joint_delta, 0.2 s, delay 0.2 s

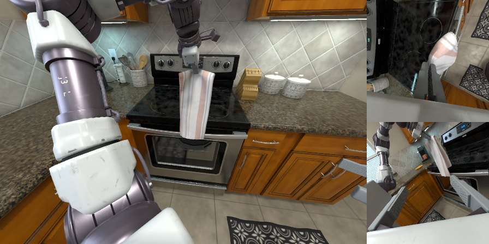R joints 60 38 -27 108 -60 36 -92, 457 -23 1104, -16 98 -7, 96 14 -25, 104. L joints -3 139 25 96 -75 24 -107, 482 473 1205, 50 26 -82, -58 -61 -55, 4. Torso joints 604. Camera 107 72 1333, 50 65 -57, 80 -61 0

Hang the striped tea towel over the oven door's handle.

R500500500501500500501500 L455458477503544453500496
